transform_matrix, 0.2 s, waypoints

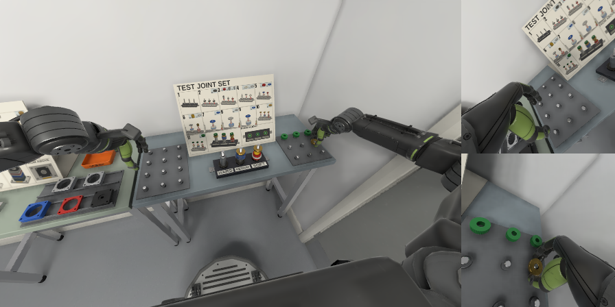R 553 -502 825, -1 -1 -100, 94 -35 0, 31, tips 15 22 125, 24 67 126, 7 69 126, -10 40 66, -21 39 59. L 449 209 969, 1 -1 -100, -100 8 -1, 53, tips 15 -13 124, 24 -81 126, 6 -81 125, -10 -40 66, -21 -39 59. Base. Head -10 48. Camera 100 -15 1330, 66 -12 -75, -17 -98 0
right matrix: 0.351 0.936 -0.008 0.553 0.936 -0.351 -0.010 -0.502 -0.012 -0.004 -1.000 0.825; gripper: 0.031; thumb: 0.015 0.022 0.125; index: 0.024 0.067 0.126; middle: 0.007 0.069 0.126; ring: -0.010 0.040 0.066; little: -0.021 0.039 0.059
left matrix: -0.080 -0.997 0.006 0.449 -0.997 0.080 -0.005 0.209 0.005 -0.007 -1.000 0.969; gripper: 0.053; thumb: 0.015 -0.013 0.124; index: 0.024 -0.081 0.126; middle: 0.006 -0.081 0.125; ring: -0.010 -0.040 0.066; little: -0.021 -0.039 0.059
base: 0.000 0.000 0.000
head: -0.174 0.839

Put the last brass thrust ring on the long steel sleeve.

right matrix: 0.351 0.936 -0.009 0.553 0.936 -0.351 -0.010 -0.502 -0.012 -0.005 -1.000 0.825; gripper: 0.015; thumb: 0.015 0.024 0.125; index: 0.024 0.063 0.125; middle: 0.007 0.067 0.126
left matrix: -0.080 -0.997 0.007 0.448 -0.997 0.080 -0.007 0.209 0.006 -0.007 -1.000 0.969
